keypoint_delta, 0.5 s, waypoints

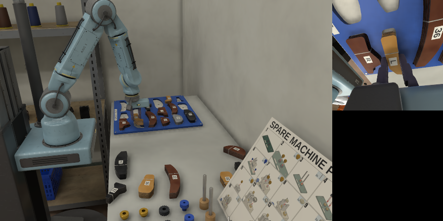R -172 537 1269, 0 100 0, 98 0 17, 23. Base. Camera 1367, -1 37 93, 100 3 0

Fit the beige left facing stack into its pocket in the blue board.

R501516500507499501491499498 B500500500
